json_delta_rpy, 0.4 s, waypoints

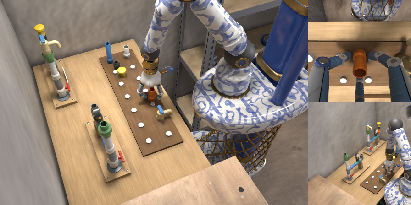R 339 -172 51, 0 1 -100, 51 86 1, 43, tips 0 -30 147, 26 15 147, -25 15 146. Base. Camera 681 648 1091, -25 -58 -78, -91 40 0

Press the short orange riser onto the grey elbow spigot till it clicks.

{"arm": {"position": {"x": -0.1, "y": 0.1, "z": 0.1}, "grip": 0.19, "thumb": {"thumb_x": 0.0, "thumb_y": 8.7, "thumb_z": -1.0}, "index": {"index_x": -6.7, "index_y": -3.8, "index_z": -0.9}, "middle": {"middle_x": 6.8, "middle_y": -4.0, "middle_z": -1.0}}}
